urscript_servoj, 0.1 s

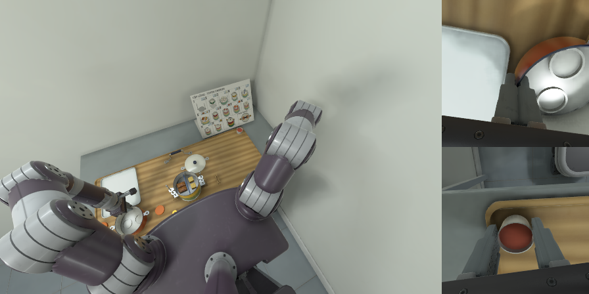R joints 61 38 54 87 -18 1 -47, 203 -445 34, -1 0 -100, -9 100 0, 43. L joints 26 39 48 87 0 5 62, 350 327 51, 0 0 -100, -100 4 0, 4. Torso joints 822. Base. Camera 4 -32 884, 47 -24 -85, -45 -89 0
servoj([1.0586, 0.6688, 0.9486, 1.5111, -0.3202, 0.0176, -0.8281]) # right
rq_move(139) # right
servoj([0.4469, 0.6863, 0.8376, 1.5245, 0.0065, 0.0927, 1.0750]) # left
rq_move(243) # left
set_torso([0.822])
set_base([0.000, 0.000, 0.0000])

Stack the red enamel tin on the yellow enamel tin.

servoj([1.0604, 0.6751, 0.9526, 1.5025, -0.3215, 0.0158, -0.8285]) # right
rq_move(148) # right
servoj([0.4427, 0.6040, 0.8685, 1.5423, 0.0065, 0.1272, 1.0784]) # left
rq_move(254) # left
set_torso([0.825])
set_base([0.000, 0.000, -0.0004])
